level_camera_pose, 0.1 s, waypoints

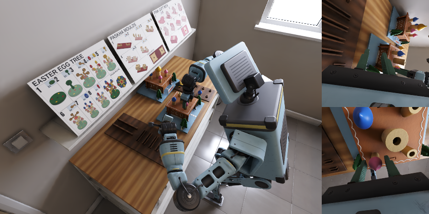R 163 862 817, 0 100 0, 51 0 86, 48. L 1 836 643, -14 66 74, 37 -66 65, 33. Base. Camera 1858, -1 74 68, 100 1 0
R541715454500600500551500586048 L500709411486566574537434565033 B500500500

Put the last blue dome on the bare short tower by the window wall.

R542706456 L500709411486565574537434565033
